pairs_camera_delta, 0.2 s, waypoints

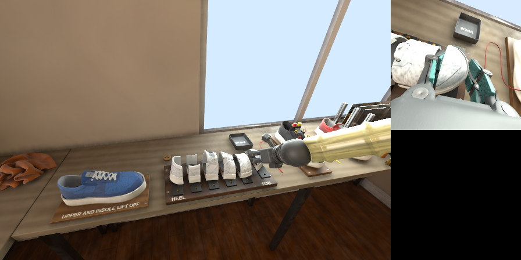R 280 118 729, -14 21 97, 98 -11 17, 53. Camera 565, 0 -84 -55

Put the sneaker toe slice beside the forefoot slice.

position x=+1 y=+4 z=+3 rotation rx=+0.0 ry=+0.3 rz=+0.3 grip=-10
